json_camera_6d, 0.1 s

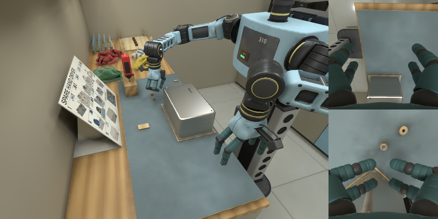R -41 -101 940, 4 79 62, 41 -57 71, 18, tips 19 -17 109, 19 17 109, -19 17 109, -19 -17 109. L 207 114 490, 3 78 62, -96 19 -20, 95, tips 18 56 132, 19 -56 131, -19 -56 131, -19 56 131. Base. Camera 1440, -3 -79 -62
{"right": {"position": [-0.041, -0.101, 0.940], "rotation": [-0.911, -0.226, 0.344, 0.410, -0.574, 0.709], "gripper": 0.018, "thumb": [0.019, -0.017, 0.109], "index": [0.019, 0.017, 0.109], "middle": [-0.019, 0.017, 0.109], "ring": [-0.019, -0.017, 0.109]}, "left": {"position": [0.207, 0.114, 0.490], "rotation": [0.276, 0.591, -0.758, -0.961, 0.195, -0.197], "gripper": 0.095, "thumb": [0.018, 0.056, 0.132], "index": [0.019, -0.056, 0.131], "middle": [-0.019, -0.056, 0.131], "ring": [-0.019, 0.056, 0.131]}, "base": [0.000, 0.000, 0.000]}

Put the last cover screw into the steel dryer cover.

{"right": {"position": [-0.041, -0.070, 0.967], "rotation": [-0.912, -0.231, 0.339, 0.409, -0.571, 0.711], "gripper": 0.018, "thumb": [0.019, -0.017, 0.109], "index": [0.019, 0.017, 0.109], "middle": [-0.019, 0.017, 0.109], "ring": [-0.019, -0.017, 0.109]}, "left": {"position": [0.207, 0.114, 0.490], "rotation": [0.276, 0.591, -0.758, -0.961, 0.196, -0.196], "gripper": 0.096, "thumb": [0.018, 0.056, 0.132], "index": [0.019, -0.056, 0.131], "middle": [-0.019, -0.056, 0.131], "ring": [-0.019, 0.055, 0.131]}, "base": [0.000, 0.000, 0.000]}
